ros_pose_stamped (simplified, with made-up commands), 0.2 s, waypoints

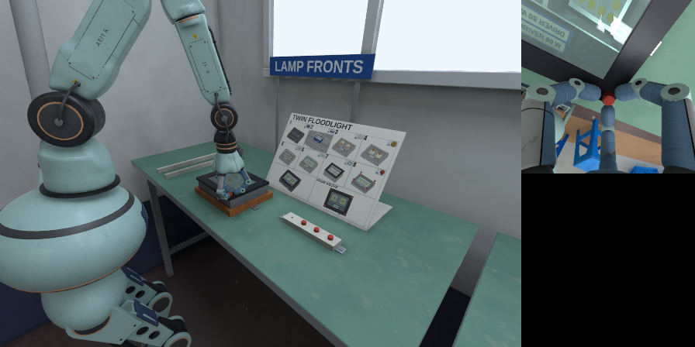R 316 -117 66, 1 0 -100, 7 -100 0, 21, tips 0 -18 132, 16 9 132, -16 9 132. Base. Camera -19 -722 450, 55 73 -41, 80 -61 -1
pose: {position: {x: 0.3161, y: -0.1174, z: 0.0658}, orientation: {x: -0.999, y: -0.035, z: -0.005, w: 0.000}}
gripper: {position: 0.0206}
thumb: {thumb_x: 0.0000, thumb_y: -0.0183, thumb_z: 0.1325}
index: {index_x: 0.0161, index_y: 0.0086, index_z: 0.1321}
middle: {middle_x: -0.0160, middle_y: 0.0089, middle_z: 0.1320}
base: {forward: 0.0000, left: 0.0000, turn_left: 0.000}

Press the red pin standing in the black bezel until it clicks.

pose: {position: {x: 0.3161, y: -0.1174, z: 0.0738}, orientation: {x: -0.999, y: -0.035, z: -0.005, w: 0.000}}
gripper: {position: 0.0144}
thumb: {thumb_x: 0.0000, thumb_y: -0.0133, thumb_z: 0.1325}
index: {index_x: 0.0121, index_y: 0.0066, index_z: 0.1321}
middle: {middle_x: -0.0120, middle_y: 0.0069, middle_z: 0.1320}
base: {forward: -0.0001, left: -0.0001, turn_left: 0.000}
